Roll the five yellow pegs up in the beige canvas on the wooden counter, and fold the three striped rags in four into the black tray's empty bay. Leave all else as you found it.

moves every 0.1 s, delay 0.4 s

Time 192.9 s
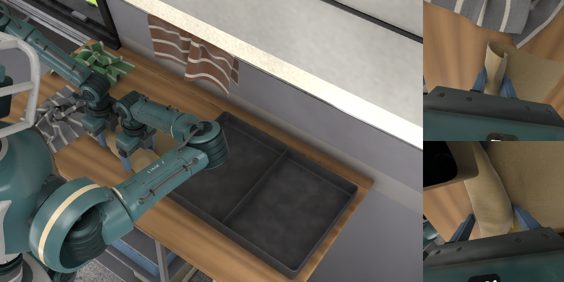C551 R453821495500600500561500579086e500740443 L428823512500600500561500579028e366734537

hold
hold
R500500500500500500493
R499500499
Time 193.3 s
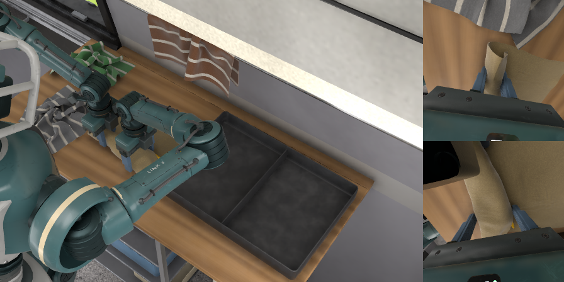C551 R453821495500600500561500579079e500740443 L428823512500600500561500579028e366734537

hold
hold
hold
hold
hold
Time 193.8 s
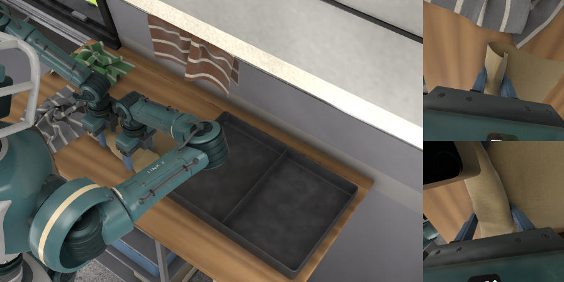C551 R453821495500600500561500579073e500740443 L428823512500600500561500579028e366734537

hold
hold
hold
hold
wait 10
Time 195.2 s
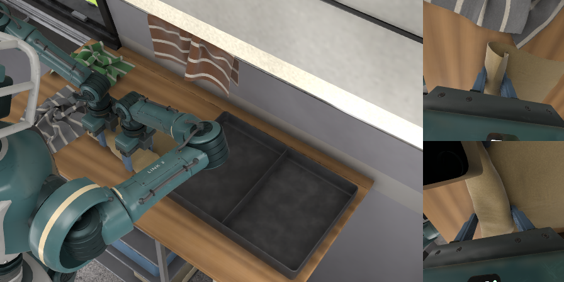C551 R453821495500600500561500579072e500740443 L428823512500600500561500579028e366734537

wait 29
R500500500500500500490
R500500500500500500490
R500500500500500500496
R500500500500500500503
R500500500500500500492
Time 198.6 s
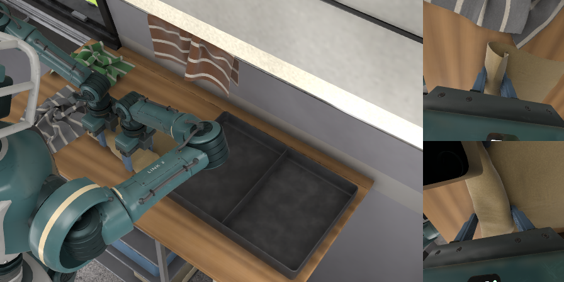C551 R453821495500600500561500579072e500740443 L428823512500600500561500579028e366734537

R500500499500500500490
hold
R500500500500500500503
R500500500500500500495
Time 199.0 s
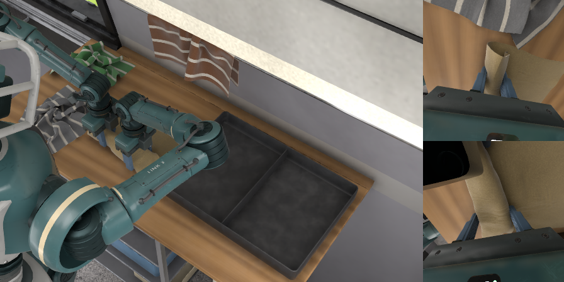C551 R453821495500600500561500579066e500740443 L428823512500600500561500579027e366734537

hold
hold
R500500500
R500500500500500500492
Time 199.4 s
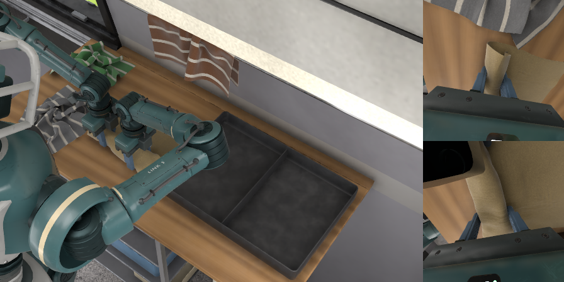C551 R453821494500600500561500579058e500740443 L428823512500600500561500580027e366734537

hold
R499500500
hold
hold
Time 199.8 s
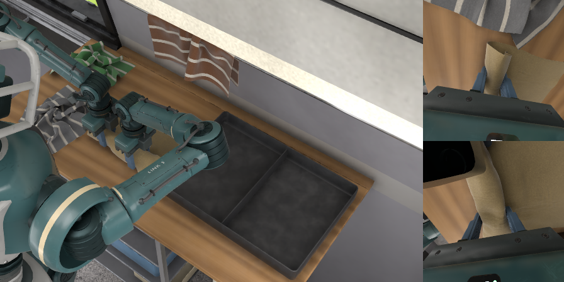C551 R453821494500600500561500579047e500740443 L428823512500600500561500580027e366734537

R500500500500500500493
hold
R500500499
hold
